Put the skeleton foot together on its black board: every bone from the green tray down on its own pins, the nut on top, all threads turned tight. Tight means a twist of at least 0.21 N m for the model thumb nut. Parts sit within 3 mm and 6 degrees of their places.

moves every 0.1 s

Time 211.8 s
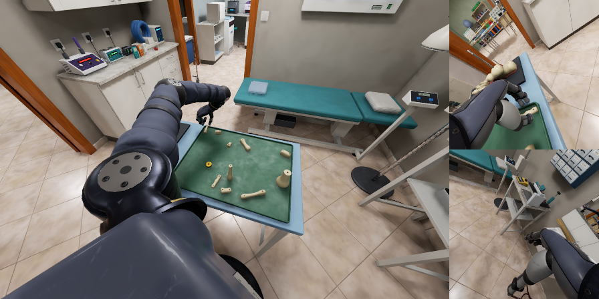C548 R642577187500600500587500550096t515488623i521606624m504606625r487607622l472604602e565518118 L471637425500600500599500485023t515472625i524435626m506434625r490460566l479461559e457558357 E551548

L500513500
L500512500
L500511500
L500508500
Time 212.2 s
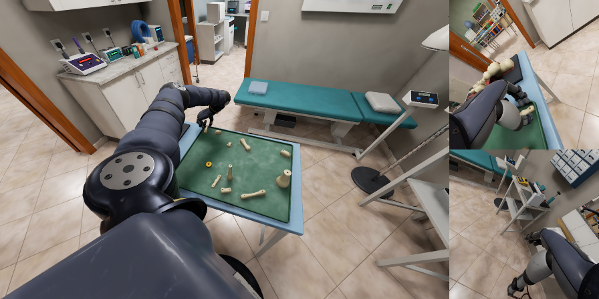C548 R642577187500600500587500550096t515488623i521606624m504606625r487607622l472604602e565518119 L471641425499600500599501485022t515472625i523436626m506434625r490460566l479461559e459561357 E551548

L501508500i500499500
hold
Li500498500
L502507500499501499500
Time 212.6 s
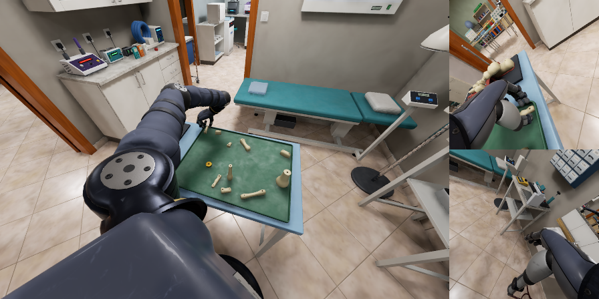C548 R642578187500600501587500550096t515488623i521606624m504606625r487607622l472604602e565518119 L471642425499600501599501485022t515472625i523435625m506435625r490460566l479461559e460561358 E551548

hold
L501507500
L501506500i501499501
L501500500
L501494500500500500500e497492500
